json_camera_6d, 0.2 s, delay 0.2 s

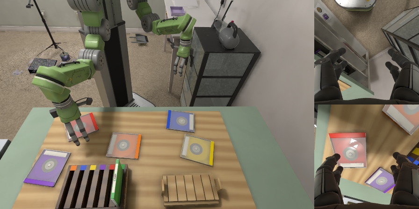R -329 95 676, -4 67 74, 50 66 -57, 126, tips 18 -71 146, 18 71 147, -18 72 147, -18 -72 147. L 159 -216 972, 5 71 70, 61 -58 54, 100, tips 18 59 147, 18 -58 147, -18 -59 147, -18 59 147. Base. Camera 662, 4 -67 -75
{"right": {"position": [-0.329, 0.095, 0.676], "rotation": [0.868, -0.349, 0.353, 0.495, 0.659, -0.566], "gripper": 0.126, "thumb": [0.018, -0.071, 0.146], "index": [0.018, 0.071, 0.147], "middle": [-0.018, 0.072, 0.147], "ring": [-0.018, -0.072, 0.147]}, "left": {"position": [0.159, -0.216, 0.972], "rotation": [-0.788, -0.403, 0.465, 0.613, -0.578, 0.539], "gripper": 0.100, "thumb": [0.018, 0.059, 0.147], "index": [0.018, -0.058, 0.147], "middle": [-0.018, -0.059, 0.147], "ring": [-0.018, 0.059, 0.147]}, "base": [0.000, 0.000, 0.000]}

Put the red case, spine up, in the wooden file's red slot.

{"right": {"position": [-0.328, 0.096, 0.676], "rotation": [0.868, -0.349, 0.354, 0.495, 0.660, -0.565], "gripper": 0.126, "thumb": [0.018, -0.072, 0.146], "index": [0.018, 0.071, 0.147], "middle": [-0.018, 0.072, 0.147], "ring": [-0.018, -0.072, 0.147]}, "left": {"position": [0.159, -0.215, 0.972], "rotation": [-0.788, -0.404, 0.464, 0.614, -0.578, 0.538], "gripper": 0.101, "thumb": [0.018, 0.059, 0.147], "index": [0.018, -0.058, 0.147], "middle": [-0.018, -0.059, 0.147], "ring": [-0.018, 0.058, 0.147]}, "base": [-0.044, 0.053, 0.000]}
